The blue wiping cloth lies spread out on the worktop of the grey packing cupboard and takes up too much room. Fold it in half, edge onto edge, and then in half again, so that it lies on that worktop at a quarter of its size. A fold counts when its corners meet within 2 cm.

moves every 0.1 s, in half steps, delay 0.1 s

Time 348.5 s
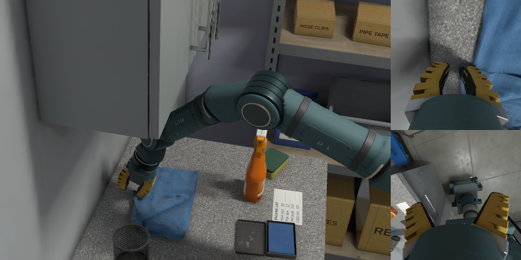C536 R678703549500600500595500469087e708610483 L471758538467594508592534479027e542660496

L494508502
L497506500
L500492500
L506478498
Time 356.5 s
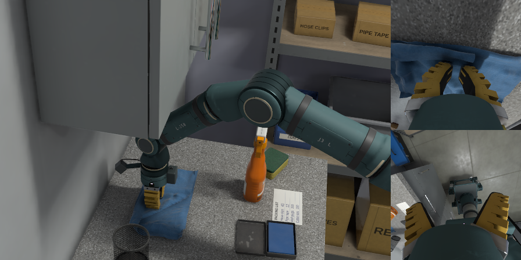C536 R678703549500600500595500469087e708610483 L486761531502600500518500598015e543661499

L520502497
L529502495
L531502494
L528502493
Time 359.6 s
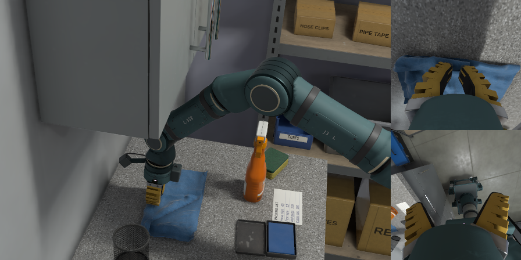C536 R678703549500600500595500469087e708610483 L486758531492600502518500598015e546654499

L490504503
L487504503
L485502504
L486502501
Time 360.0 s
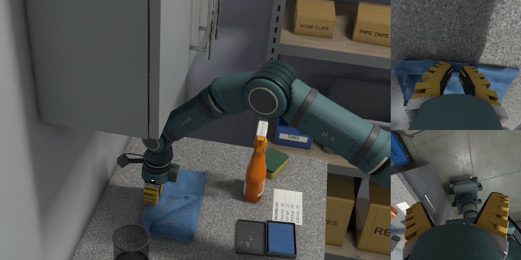C536 R678703549500600500595500469087e708610483 L484758532492600502518500598015e545656500

L486502501
L488502501
L491500502
hold
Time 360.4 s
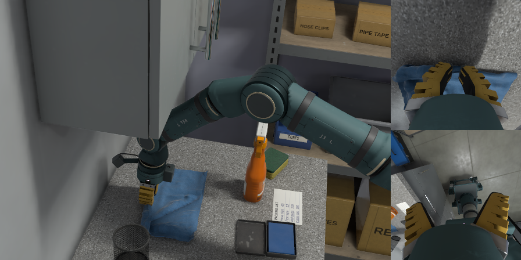C536 R678703549500600500595500469087e708610483 L482759532492600502518500598015e544658500

hold
hold
L494500502
L490500503
L487502503
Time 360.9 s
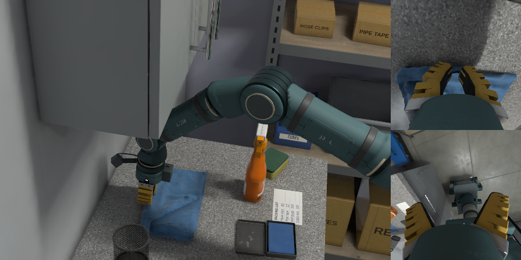C536 R678703549500600500595500469087e708610483 L481759532492600502518500598015e544659500

L484502502
L484502502
L484506502
L487510503
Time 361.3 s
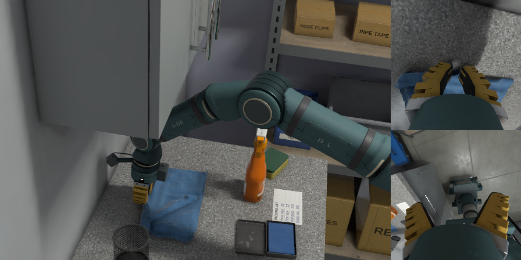C536 R678703549500600500595500469087e708610483 L478759533492600502518500598015e543662500

L490510503
L491510502
L493508501
hold
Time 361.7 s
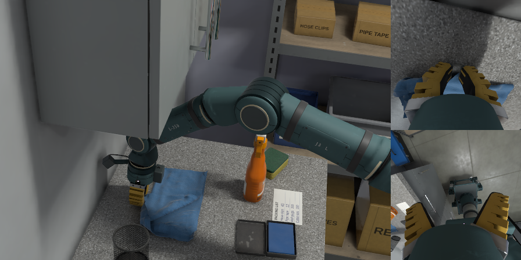C536 R678703549500600500595500469087e708610483 L475761533493600502518500598015e542666500

hold
hold
L500488500
L500474500500502500500
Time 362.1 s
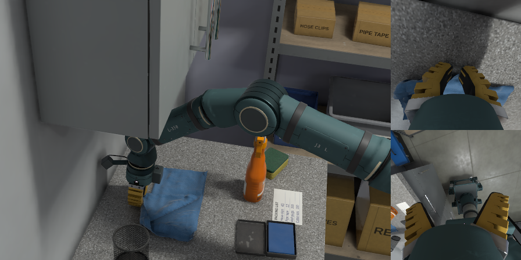C536 R678703549500600500595500469087e708610483 L475761533492600502518500598014e542667500

L501470502498514501500
L503478500497528500500
L503486500497536500500
L503488500497540500521
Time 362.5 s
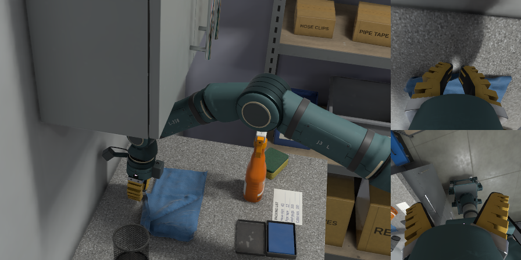C536 R678703549500600500595500469087e708610483 L475756534493600502531501595015e542663500

L506488501497540500500
L506488498497540500500
L507490499497540500500
L507492499497540500500
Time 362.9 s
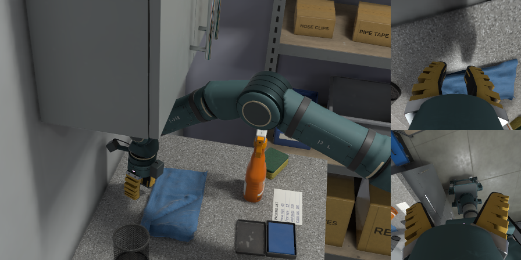C536 R678703549500600500595500469087e708610483 L476754533493600502557503582037e542661498

L508492501497540500500e499488483
L509492498497540502500
L508494497498538501500
L509498498497532500500
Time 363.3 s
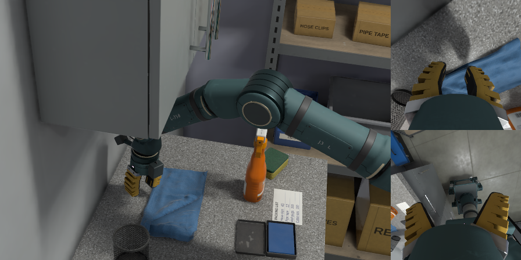C536 R678703549500600500595500469087e708610483 L478752533493600502578505563038e542659495

L506500498497520500500
L506500501
hold
hold
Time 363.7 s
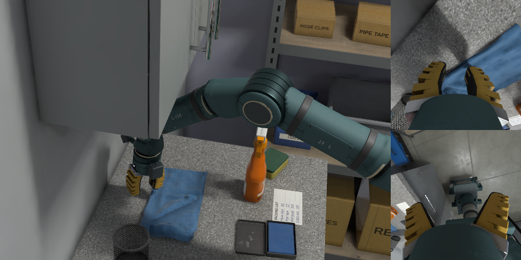C536 R678703549500600500595500469087e708610483 L479752533493600501585505553038e542657494

hold
hold
L502500499
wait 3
L508500501500514497482
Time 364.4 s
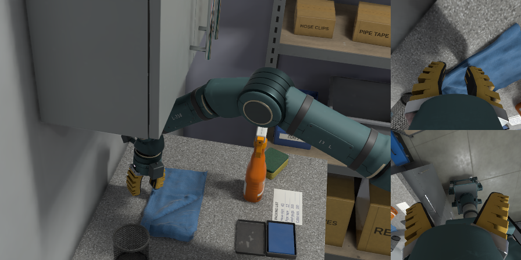C536 R678703549500600500595500469087e708610483 L480752533493600501585505553038e542657494

L518500501499528493500
L523500500499534493500
L523502500499534493500
L524502499498534491500
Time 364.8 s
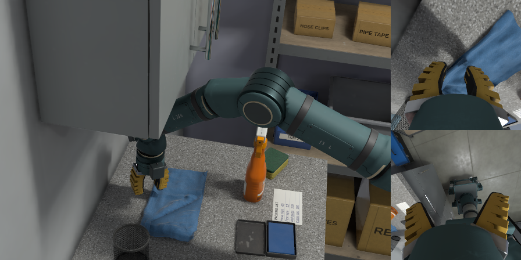C536 R678703549500600500595500469087e708610483 L483752533497600502592502539029e542656493

L526500500500536490500
L524500501500534490500
L523502500499534493500
L523504500499534493500
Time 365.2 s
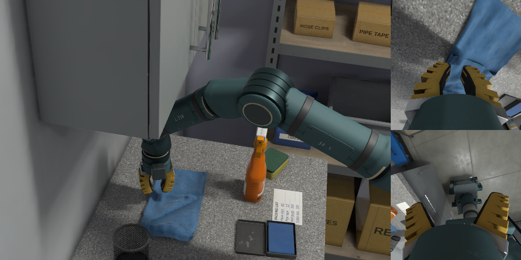C536 R678703549500600500595500469087e708610483 L488752533504600501599496515022e542655491

L521506501499534493500
L516514500499532493500
L510520500499526493500
L504524499499514496500
